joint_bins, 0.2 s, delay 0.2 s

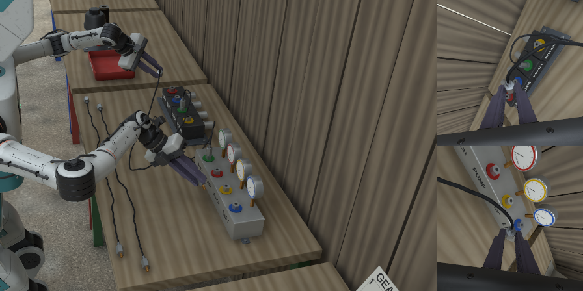R joints 96 51 -95 105 49 -77 9, 627 -301 155, 68 -23 -70, 51 -54 67, 20. L joints 82 40 -61 101 43 -97 -5, 635 258 241, 69 21 -69, -50 -54 -67, 20. Torso joints 347. Base. Camera 175 -1520 1144, 32 77 -55, 94 -33 9

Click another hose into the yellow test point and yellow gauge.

122 125 137 107 147 150 125 0 120 114 138 104 131 150 133 0 128 128 128 128
